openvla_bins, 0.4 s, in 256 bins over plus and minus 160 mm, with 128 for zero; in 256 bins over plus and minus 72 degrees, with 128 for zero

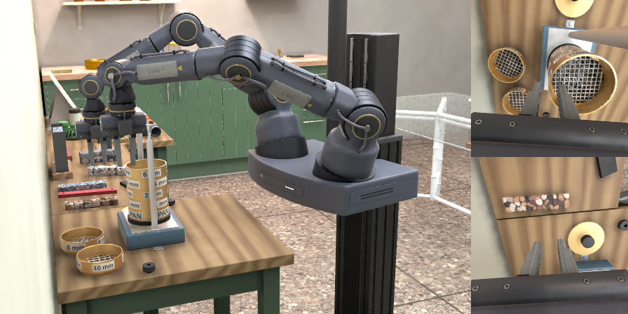R -405 12 1689, 2 97 26, 95 -10 30, 24. L -282 10 1472, 2 97 25, 95 -10 30, 24. Base. Camera 589, -2 -97 -25

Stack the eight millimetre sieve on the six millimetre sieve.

141 162 70 128 128 128 55 135 108 76 128 132 129 56 128 128 128
